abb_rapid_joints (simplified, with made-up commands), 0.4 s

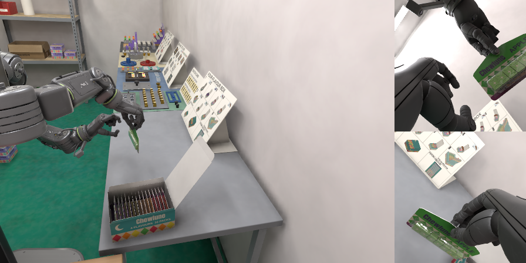R joints 101 13 -98 100 60 -65 75, 515 95 232, 4 6 -100, 92 38 6, 0, tips 12 36 104, 20 44 105, 5 45 105, -8 33 49, -18 33 45. L joints -12 25 -32 127 -97 -50 88, 454 171 190, 94 25 -21, -23 5 -97, 19, tips 14 -18 90, 14 -61 92, 5 -37 61, -9 -34 53, -18 -34 48. Torso joints 745. Base. Camera 666 -661 643, 8 87 -49, 100 -5 6
T_ROB_R: MoveAbsJ [100.7,13.1,-98.5,100.3,60.4,-65.3,75.2], v10, fine, tool0;
T_ROB_R: g_MoveTo 0.0;
T_ROB_R: Set_thumb [12.4,35.5,104.1];
T_ROB_R: Set_index [20.0,44.4,105.2];
T_ROB_R: Set_middle [5.0,44.8,104.9];
T_ROB_R: Set_ring [-8.2,33.2,49.4];
T_ROB_R: Set_little [-17.7,32.9,44.6];
T_ROB_L: MoveAbsJ [-11.8,25.2,-32.0,126.8,-97.2,-50.2,87.7], v10, fine, tool0;
T_ROB_L: g_MoveTo 18.5;
T_ROB_L: Set_thumb [13.6,-17.6,90.4];
T_ROB_L: Set_index [14.0,-61.0,91.7];
T_ROB_L: Set_middle [4.9,-36.5,61.0];
T_ROB_L: Set_ring [-8.5,-33.6,52.9];
T_ROB_L: Set_little [-18.5,-33.5,47.8];
Set_torso [745.0];
Set_base [0.0,0.0,0.0];

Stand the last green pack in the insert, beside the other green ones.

T_ROB_R: MoveAbsJ [106.2,28.9,-109.8,120.9,52.5,-68.8,93.6], v300, fine, tool0;
T_ROB_R: Set_thumb [14.4,49.9,98.5];
T_ROB_R: Set_index [18.3,37.6,102.4];
T_ROB_R: Set_middle [4.2,38.8,101.7];
T_ROB_R: Set_ring [-8.2,34.2,47.7];
T_ROB_R: Set_little [-17.7,33.9,43.8];
T_ROB_L: MoveAbsJ [-2.5,48.7,-27.5,139.5,-36.1,-41.8,62.2], v300, fine, tool0;
T_ROB_L: g_MoveTo 18.1;
T_ROB_L: Set_thumb [13.7,-17.4,89.9];
T_ROB_L: Set_index [14.6,-60.8,91.5];
T_ROB_L: Set_middle [4.9,-36.5,62.2];
T_ROB_L: Set_ring [-8.5,-33.6,54.7];
T_ROB_L: Set_little [-18.4,-33.3,48.2];
Set_base [-0.1,-0.1,0.0];
